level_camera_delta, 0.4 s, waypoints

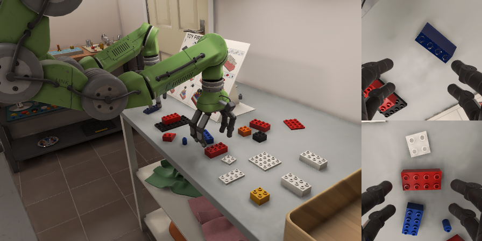R 70 414 730, 0 100 1, -86 0 -51, 76, tips 18 -46 146, 18 46 146, -18 46 146, -18 -46 146. L -120 411 1037, 4 100 -1, 15 0 99, 75, tips 19 46 147, 18 -45 147, -18 -45 147, -18 46 147. Base. Camera 469, -3 44 90, 100 7 0

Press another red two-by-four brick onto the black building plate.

R500500500500500500501t500500500i500500500m500500500r500500500 L467500564501552503501t500500500i500500500m500500500r500500500 B500500500
